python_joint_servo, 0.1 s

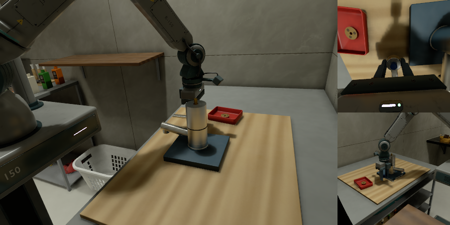R joints -46 48 2 95 -2 36 47, 432 403 55, 0 0 -100, 2 -100 0, 39. Torso joints 584. Base. Camera 681 -249 392, -43 81 -40, 90 43 -10
arm.servo_j([-0.804, 0.845, 0.029, 1.662, -0.031, 0.630, 0.824])
arm.gripper.move(0.039)
torso.move(0.584)
base.move(0.000, 0.000, 0.000)

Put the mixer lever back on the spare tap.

arm.servo_j([-0.791, 0.753, 0.032, 1.677, -0.027, 0.710, 0.812])
arm.gripper.move(0.001)
